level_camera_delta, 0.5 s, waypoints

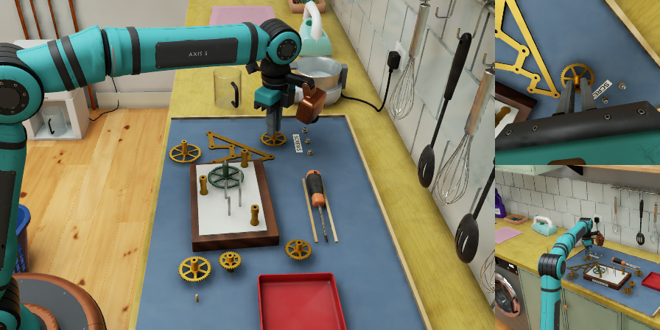R 69 638 990, 0 100 0, 59 0 81, 12. Camera 694, 0 61 80, 100 -1 0

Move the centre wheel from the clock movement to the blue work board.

R500501500500500500511
